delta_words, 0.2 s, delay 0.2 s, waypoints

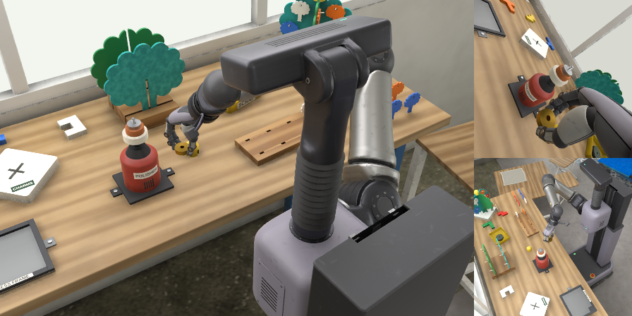R -114 709 865, 0 100 0, -79 0 61, 23, tips 13 21 104, 20 58 105, 5 57 105, -8 35 48. Base. Camera 853, 0 65 76, 100 0 0

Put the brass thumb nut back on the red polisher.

R left 23 up 55 away 10 ccw 19 close 15t502513496i499493498m500495498r500500500 B500500500
